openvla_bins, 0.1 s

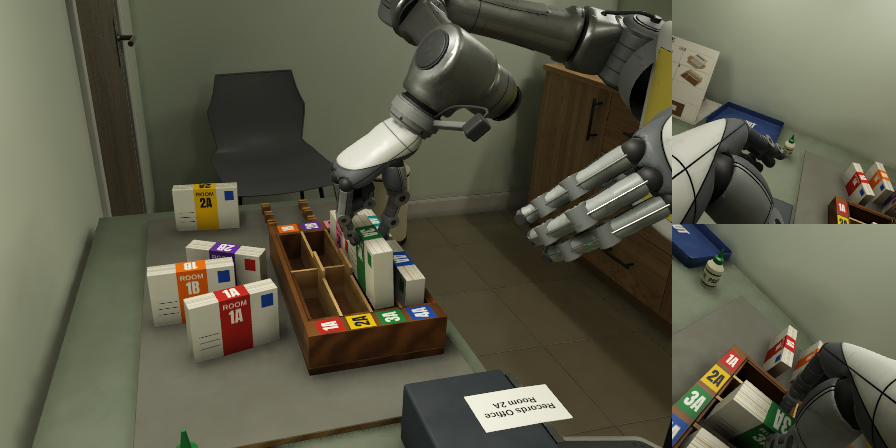R 42 12 783, 3 84 54, -97 16 -20, 11, tips 15 31 134, 16 68 135, 7 49 68, -11 47 60. L 205 -24 517, -46 37 81, 72 -38 58, 104, tips 9 10 133, 25 -112 135, 6 -113 135, -11 -113 131. Base. Camera 484, 0 -91 -42

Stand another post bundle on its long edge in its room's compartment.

128 135 131 128 128 128 0 128 128 128 128 128 128 128 128 128 128 128 128 128 128 128 128 128 128 255 128 128 128 128 128 128 128 128 128 128 128 128 128 128 128
